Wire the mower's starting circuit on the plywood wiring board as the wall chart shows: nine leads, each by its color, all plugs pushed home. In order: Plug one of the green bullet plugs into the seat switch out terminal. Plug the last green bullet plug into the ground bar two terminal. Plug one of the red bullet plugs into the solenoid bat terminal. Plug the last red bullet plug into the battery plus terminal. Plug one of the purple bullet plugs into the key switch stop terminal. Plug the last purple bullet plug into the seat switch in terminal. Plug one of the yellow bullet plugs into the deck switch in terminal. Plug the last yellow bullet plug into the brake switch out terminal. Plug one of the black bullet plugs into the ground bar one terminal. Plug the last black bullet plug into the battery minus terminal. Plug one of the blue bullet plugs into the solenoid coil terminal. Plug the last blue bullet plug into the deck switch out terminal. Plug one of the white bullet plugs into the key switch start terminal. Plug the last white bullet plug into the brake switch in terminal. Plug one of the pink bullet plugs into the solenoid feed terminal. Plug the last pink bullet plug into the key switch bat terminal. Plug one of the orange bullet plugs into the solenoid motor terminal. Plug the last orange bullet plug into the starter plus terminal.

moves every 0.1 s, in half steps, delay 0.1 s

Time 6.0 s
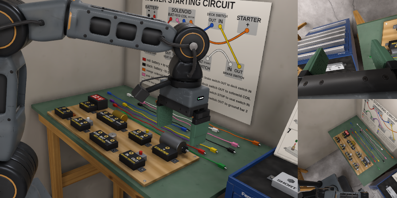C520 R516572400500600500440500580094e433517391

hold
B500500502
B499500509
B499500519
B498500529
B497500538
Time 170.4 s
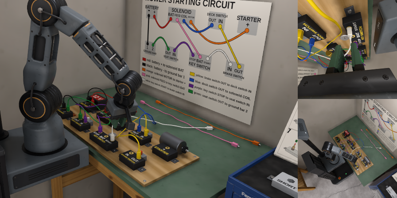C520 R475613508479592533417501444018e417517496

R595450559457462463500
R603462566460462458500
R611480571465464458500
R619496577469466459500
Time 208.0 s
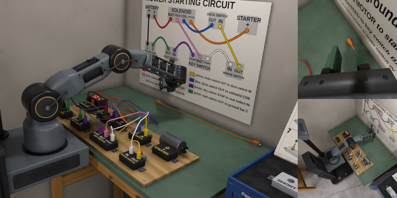C520 R523621624472551581595501533031e471572538

R500562500
R501538498
R501518498
hold
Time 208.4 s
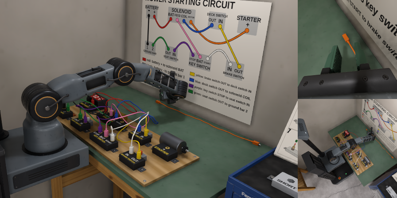C520 R523632625471549582594501533031e473577539

R498502499
hold
R499502502
R497502508
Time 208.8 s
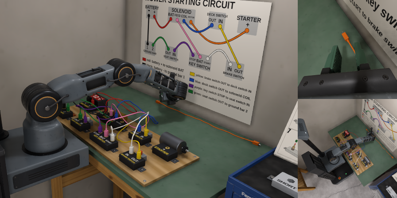C520 R523633625471549582594501533031e473578539

R492506516
R485512531501500498500
R480518546
R477520554501502498500
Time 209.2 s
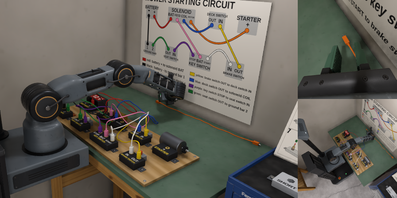C520 R520635631471549583594500533031e471581542

R476520551
R483520537500502500500
R489522524
R496522509
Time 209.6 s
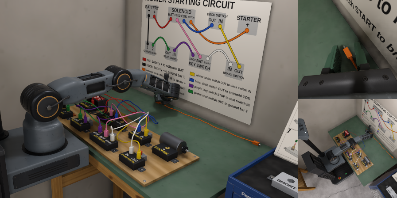C520 R517640639472549583595500532031e469588546

R498518503
R500510500
hold
hold
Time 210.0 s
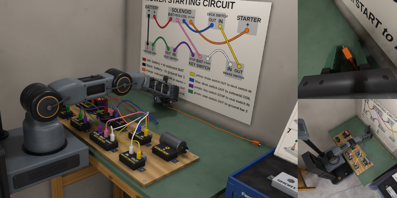C520 R516642640472548583595500532031e469590547

R500506500500500500469
hold
hold
hold
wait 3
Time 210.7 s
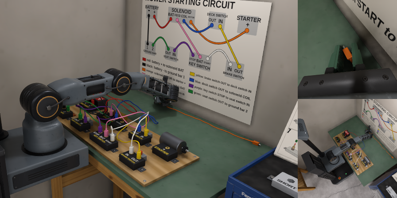C520 R516642640472548583595500532013e469590547

hold
hold
hold
R497496498
R493482493
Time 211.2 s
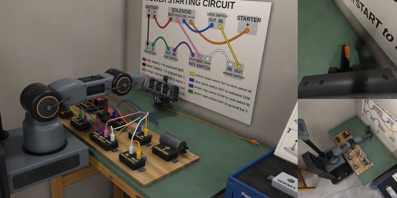C520 R516642640472548583595500532012e469589547

R484454487
R480428483
R479400481498498499500
R478384479496494500500
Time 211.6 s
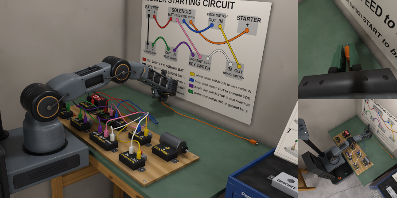C520 R513631637473548583595500531012e468577545

R473390471489476495500
R471410460480456490500
R473444454475446487500
R475472450473440483500
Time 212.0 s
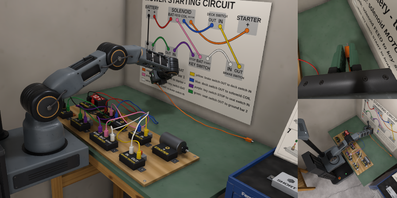C520 R507609629457560567583498555012e465563542

R474488448472438480500
R475492446475438477500
R472492439478436474500
R471492434482436472500
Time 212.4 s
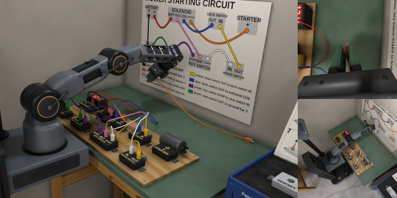C520 R502606619446576537556499583012e465568544

R470492428486436470500
R470490424489436469500
R469492418493436467500
R468492413496436466500
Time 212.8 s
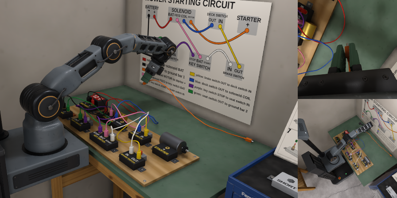C520 R495605602457590505508499600012e456551541

R467490407500436467500
R469490408503436466500
R470492410506436468500
R472492411511436469500
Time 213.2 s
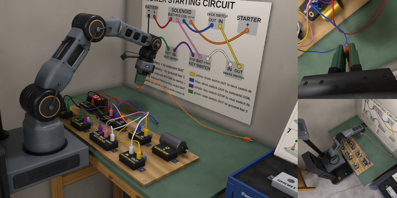C520 R488603583481598493462499593012e441531529

R472496413514438471500
R474498419517438473500
R477502428520438477500
R480504435523438479500
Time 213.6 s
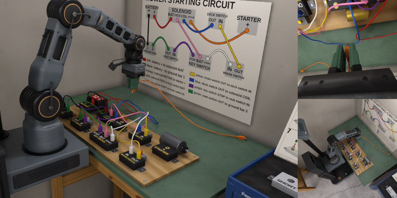C520 R483603567500600500429500570012e429521515

R484508440525438483500
R485510445526440486500
R487514454526444488500
R488514459526448493500
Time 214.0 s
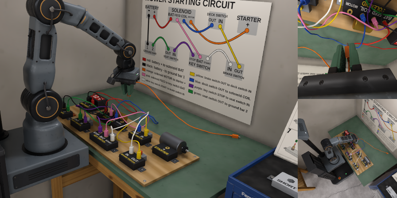C520 R479605555508597522406500533012e417517502

R489514465524450496500
R491516466523450498500
R491518470522454500500
R491522473521460501500
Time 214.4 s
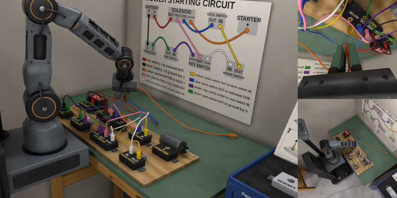C520 R477609547497591542400500494012e414517498

R495526482513472501500
R498526492
R498514499501496498500
hold
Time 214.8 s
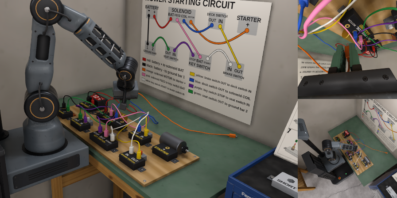C520 R476614545491588547402500482012e418517499

R500500500
hold
R501502503
R500504512
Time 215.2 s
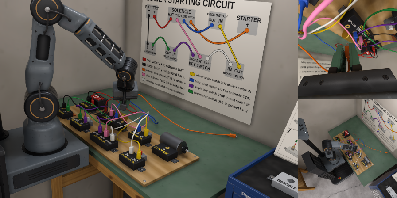C520 R476614545492588547402501482012e418517499

R501512524
R500532533
R501550536
R499562523502500501500
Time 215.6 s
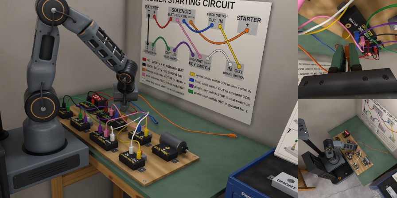C520 R476619550492588547402501481012e422518501

R498562506
R493546493500500500500
R489526488
R491512492
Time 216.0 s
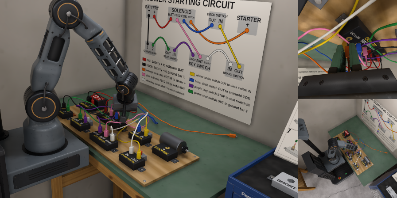C520 R475629552491588548402500481012e431520506

R497508498
R500510500
R498512499
R500514500
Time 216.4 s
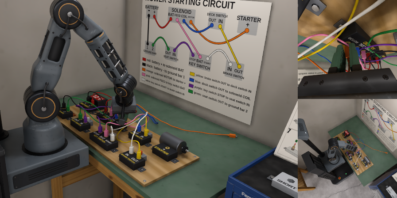C520 R474632551492587548402501481012e432521506

R498516499
R498518499
R498520499
R500518500
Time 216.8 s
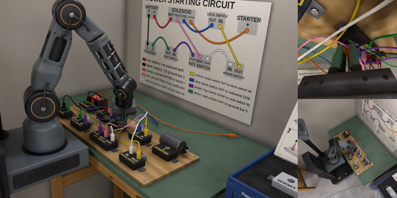C520 R474633551491587549402501481012e434521507

hold
hold
R500510500
R500506500496500500510
R500506500496500500506
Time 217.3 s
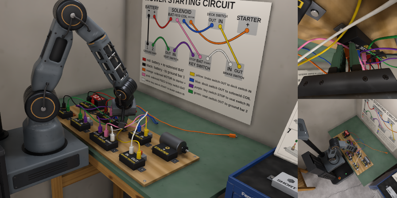C520 R474633551491587549402501481012e434521507

hold
hold
R500504500
R498498499500500500500
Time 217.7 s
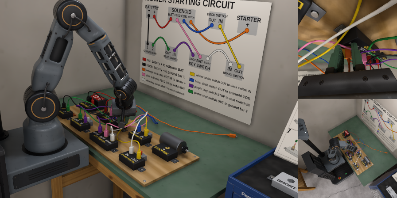C520 R475634551491588548402500481018e435522507

hold
R500490496
R502478494
R502458489
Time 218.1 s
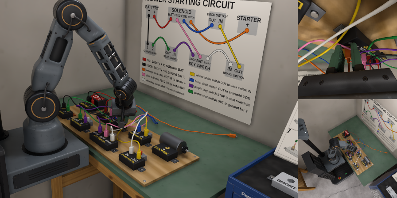C520 R474633550491588548402500481018e432521506

R505438489
R513418491494496498500
R527408496485488497504
R553420499471476493500
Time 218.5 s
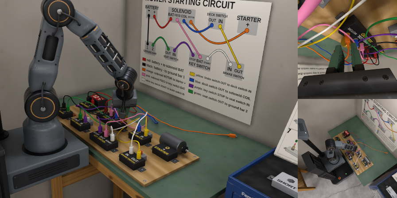C520 R476618548491589545402501479018e422518501

R580438497458466487500
R601452498450462482500
R610460499450460478500
R621476500454462475500
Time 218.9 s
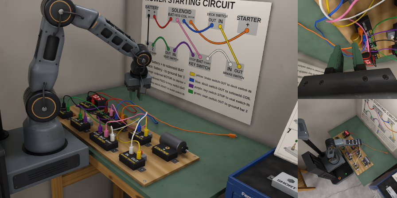C520 R491606547492598519409500459022e427519505

R633490500458462473500
R639502502461464472500
R639510502465466470500
R638512500470468469500
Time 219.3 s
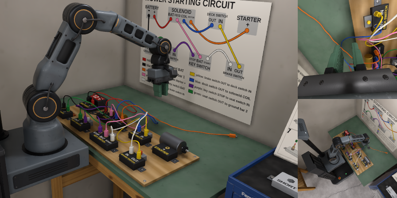C520 R518603547510599487423499436022e443526515

R638512500471466467500
R637514502472464463500
R633518504472464458500
R621520504473462454500
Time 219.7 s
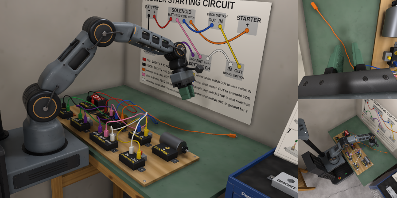C520 R546605547537589472440500420022e457538522

R608522503474460452500
R592530505479460451500
R577542506485464457500
R555566507490470467500
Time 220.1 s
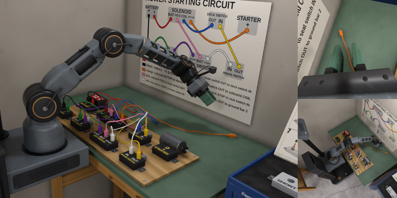C520 R572610547574562473466500406022e466549525

R537586505495478475500
R517592504497488486500
R505584503
R499562502500498500500
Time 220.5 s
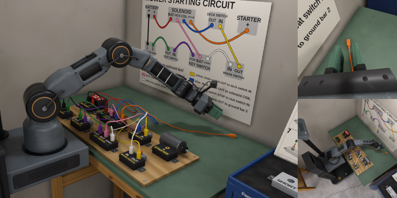C520 R579626548585549481478500402022e472559527

R498538499
R498518499
hold
hold
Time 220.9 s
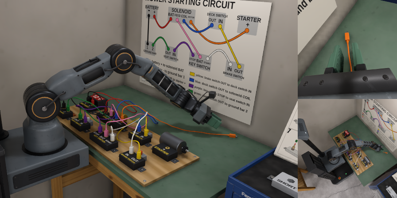C520 R579633548585549481479500402022e473561527

hold
R506504499
R517508496
R530514493
R544516490
